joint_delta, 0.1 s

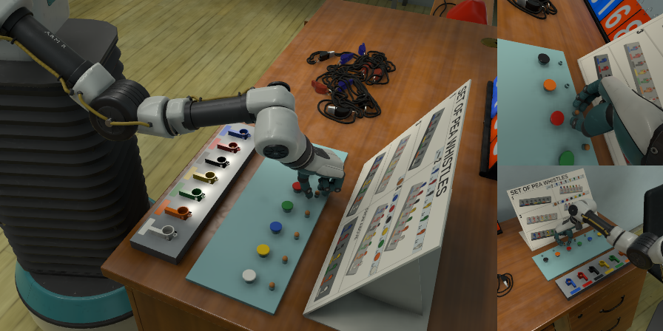R joints 48 11 61 30 -72 -34, 668 -276 27, 2 2 -100, 88 47 3, 17, tips 15 31 125, 24 63 125, 7 63 125, -10 41 66, -21 39 59. Torso joints 282. Camera 570 -971 701, -5 75 -66, 100 7 0

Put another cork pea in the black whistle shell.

R501500492502505495490t500506500i500496500m500495500r500500500l500500500
